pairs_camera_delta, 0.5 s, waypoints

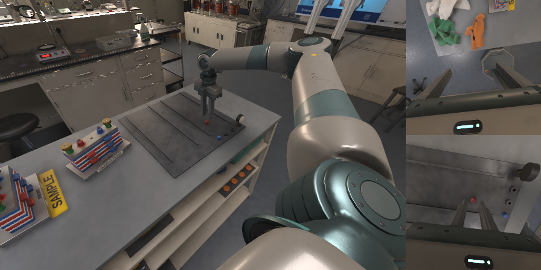R 20 -97 858, -1 74 68, 69 49 -53, 32. L -502 208 52, 1 74 67, 73 -47 50, 128. Base. Head -43 42. Camera 570, 0 -74 -68

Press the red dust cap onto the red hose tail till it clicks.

R: position x=+1 y=+28 z=+25 | L: position x=+0 y=+0 z=+0 rotation rx=+0.1 ry=+0.1 rz=-0.1 | base forward=+0 left=+0 turn_left=+0.0 | head pan=+0.1 tilt=+0.0
